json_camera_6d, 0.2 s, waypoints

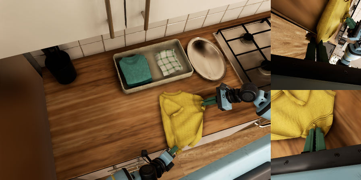R 356 64 1070, -70 26 67, 8 -90 43, 3. L 186 282 997, 64 -33 69, 36 -67 -65, 5. Base. Camera 1944, 1 -42 -91
{"right": {"position": [0.356, 0.064, 1.070], "rotation": [-0.715, -0.347, -0.607, 0.075, -0.902, 0.426], "gripper": 0.003}, "left": {"position": [0.186, 0.282, 0.997], "rotation": [-0.681, -0.663, 0.310, 0.357, -0.670, -0.651], "gripper": 0.005}, "base": [0.000, 0.000, 0.000]}

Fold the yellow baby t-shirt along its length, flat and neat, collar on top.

{"right": {"position": [0.364, 0.069, 1.081], "rotation": [-0.699, -0.375, -0.609, 0.119, -0.901, 0.418], "gripper": 0.001}, "left": {"position": [0.186, 0.282, 0.997], "rotation": [-0.682, -0.663, 0.309, 0.357, -0.670, -0.651], "gripper": 0.002}, "base": [0.000, 0.000, 0.000]}
